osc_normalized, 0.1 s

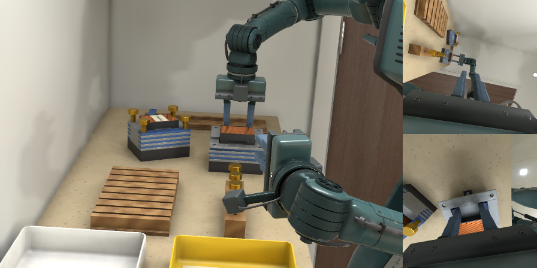R 338 -320 75, 0 0 -100, -98 18 0, 40. L 410 212 219, 9 -100 1, 1 1 100, 17. Base. Camera 646 1118 553, -15 -94 -32, -99 14 5

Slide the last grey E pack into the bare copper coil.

[0.000, 0.000, 0.000, 0.000, 0.000, 0.000, 0.10, 0.000, 0.000, 0.000, 0.000, 0.000, 0.000, 0.69, 0.000, 0.000, 0.000]
